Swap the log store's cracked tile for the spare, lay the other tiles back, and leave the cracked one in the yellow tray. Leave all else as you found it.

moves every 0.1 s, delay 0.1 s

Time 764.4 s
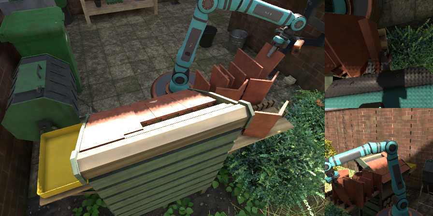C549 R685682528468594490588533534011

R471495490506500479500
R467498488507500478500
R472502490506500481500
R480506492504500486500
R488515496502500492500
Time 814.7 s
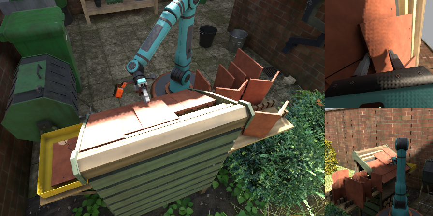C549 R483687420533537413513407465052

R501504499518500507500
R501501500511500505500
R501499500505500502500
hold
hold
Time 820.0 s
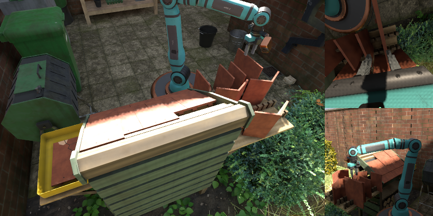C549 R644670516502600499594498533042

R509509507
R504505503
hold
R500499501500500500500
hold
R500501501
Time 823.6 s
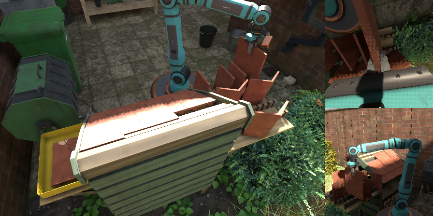C549 R642665516512599502593488535011

R459466490505506478500
R463473493505506479500
R468477494506507479500
R471479494505507478500
R475479492505508477500
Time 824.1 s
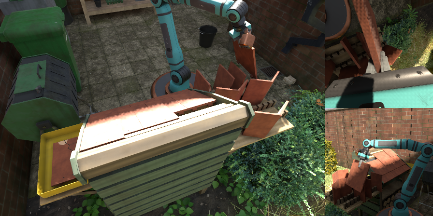C549 R624652511547588510585452523011

R477479491503509477500
R478478489502510477500
R479478486501510477500
R479478484500511477500
R478479481498512477500
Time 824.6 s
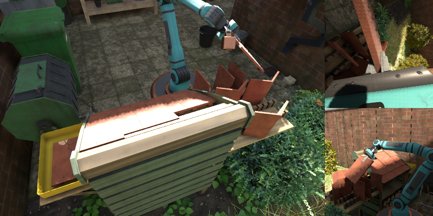C549 R614643506577563505563423508011

R476480479497513477500
R473481477496513478500
R470483474495514479500
R466485473494515481500
R462490472494516482500
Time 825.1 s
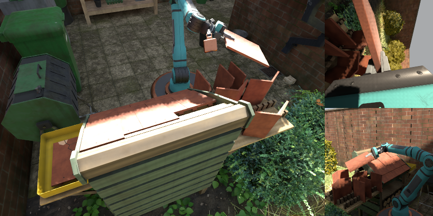C549 R601635494593534483535406503011

R458494471494517483500
R454500470494518485500
R451505469494518487500
R448511467495518488500
R446516464495518488500
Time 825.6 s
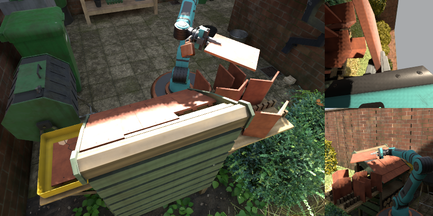C549 R579635480588512453515401504011

R445518462495519489500
R445518460495519490500
R447518457494520491500
R449517454493520491500
R451518452493521492500
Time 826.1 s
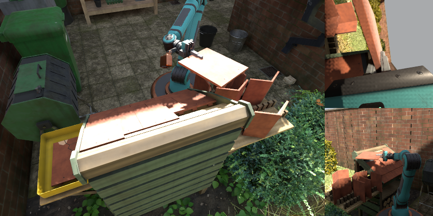C549 R552645461566498425505400507011

R453520452494521493500
R460522457495519494500
R472522466496514496500
R485518477497508497500
R495513486497503498500
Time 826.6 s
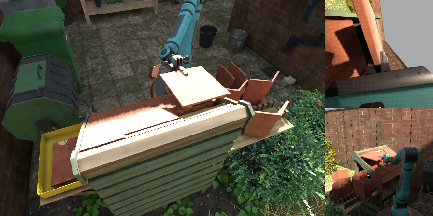C549 R532656440537491407502401510011

R500507492
hold
hold
hold
hold
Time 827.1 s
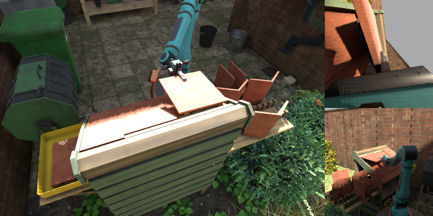C549 R531660437535492407502400509011

R501495501494500498500
R502500498492500497500
R505511494490500496500
R508517492492500496500
R509511496
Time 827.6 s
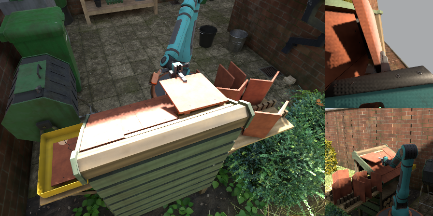C549 R533663435535486407499401515011

R509502501496499498500
R505501500497498496500
R501505498498498495500
R499504499
R497503504503499500513
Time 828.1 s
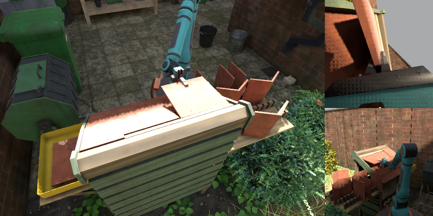C549 R535668434535486407495401513011

R497500507508499503500
R496504509513500505516
R495510510514500505500
R495515511513501505509
R496519510513501505500
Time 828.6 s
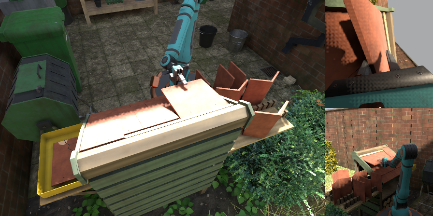C549 R533672436536503407501400497049

R497520510514500505503
R498522508514500505500
R499524505514500506500
R500524501515500506500
R500520500516500506500
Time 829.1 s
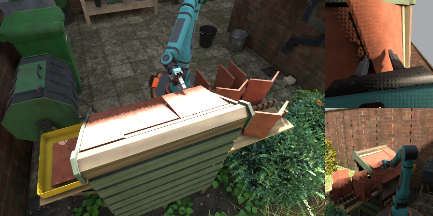C549 R532683439535526410510403476053

R501515499518500506500
R501510499518500507500
R501506499518500507500
R500502500515500506500
R500500500509500504500
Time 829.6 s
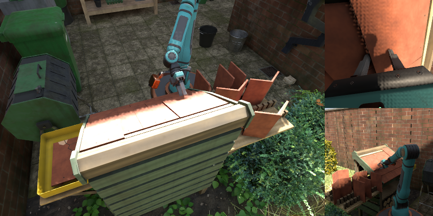C549 R533689438530554422519416450053

hold
hold
hold
R498499506
R496498512
R494491519
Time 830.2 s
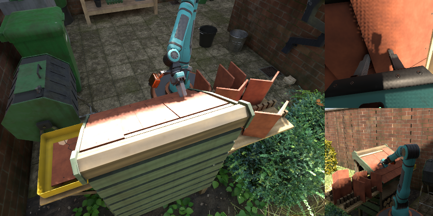C549 R532689438529559425521419445052

R496483524500499501490
R510476531502494504500
R529474536503487508500
R544477535505482512500
R551483532505480513500
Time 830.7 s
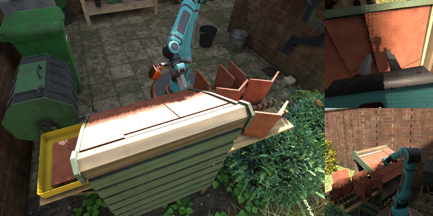C549 R535682450532561428529421446042

R552489530506479513500
R553491530506478513500
R552494530507478513500
R552496529507478512500
R550498528507479511500
